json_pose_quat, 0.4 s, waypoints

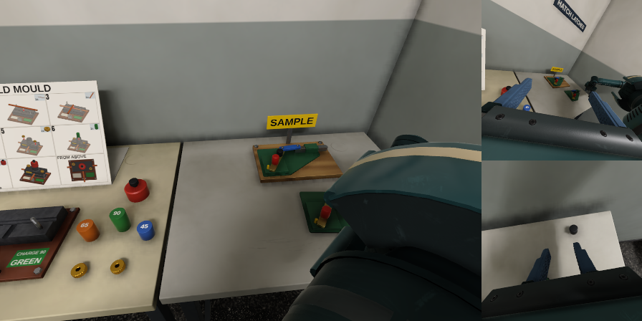R 54 -632 927, -31 -50 -81, -84 55 -1, 45. L 396 58 1182, 13 -99 -7, -96 -15 24, 110. Base. Camera 91 -60 1366, 55 -54 -64, -70 -72 0
{"right": {"position": [0.054, -0.632, 0.927], "rotation": [0.268, 0.451, -0.838, 0.152], "gripper": 0.045}, "left": {"position": [0.396, 0.058, 1.182], "rotation": [0.507, 0.605, -0.412, 0.456], "gripper": 0.110}, "base": [0.000, 0.000, 0.000]}

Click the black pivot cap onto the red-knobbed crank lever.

{"right": {"position": [0.011, -0.649, 0.914], "rotation": [0.292, 0.263, -0.915, 0.090]}}
